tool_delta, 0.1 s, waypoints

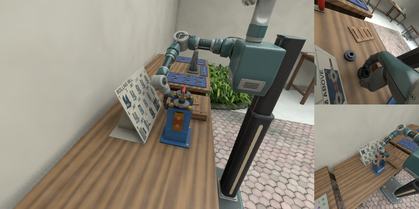R 122 555 969, 0 100 1, 87 -1 49, 34, tips 15 21 124, 24 70 125, 7 71 125, -10 41 58, -21 40 53. Base. Camera 1362, 4 49 87, 100 -8 0

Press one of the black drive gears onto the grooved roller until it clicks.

R500500496500499499486t502526492i498485496m500488496r500500499l500500500 B500500500
